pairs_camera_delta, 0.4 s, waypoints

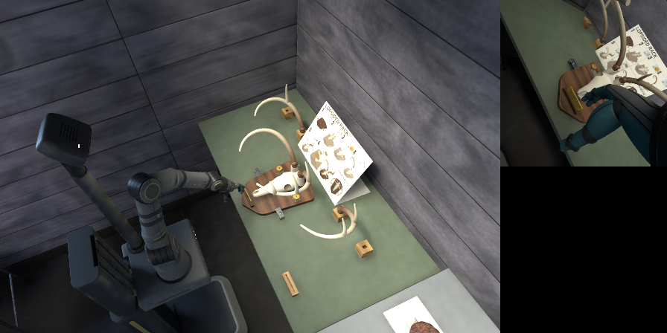R -77 134 1570, -1 70 71, 75 -47 47, 74, tips 13 -4 105, 20 83 105, 5 83 105. Base. Camera 1460, -9 -61 -79

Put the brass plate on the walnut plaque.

done
